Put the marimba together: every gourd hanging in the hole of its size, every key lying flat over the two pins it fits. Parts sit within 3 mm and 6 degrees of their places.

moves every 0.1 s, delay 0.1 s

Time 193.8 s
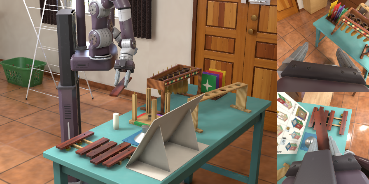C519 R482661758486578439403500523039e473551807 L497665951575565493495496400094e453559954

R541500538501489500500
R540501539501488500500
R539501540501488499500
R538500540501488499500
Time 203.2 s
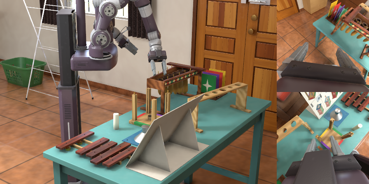C519 R530662805513579441402501480048e493554837 L498665951575565493494496400094e453559954

R473500450499512500500
R473500450499512501500
R473499451499512500500
R473499451499512500500
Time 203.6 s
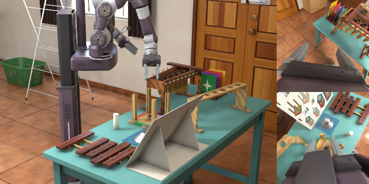C519 R519662783501579439400500498048e491553824 L498665951575565493494496400094e453559954

R473500451499512500500
R473500451498512500500
R473500451498512501500
R473500451498511501500
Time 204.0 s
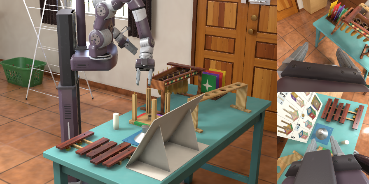C519 R507662761490579439401500515048e488554811 L498665951575565493494496400094e453559954

R474499451498511500500
R474499452498512500500
R473500451498512501500
R474501451497511501500
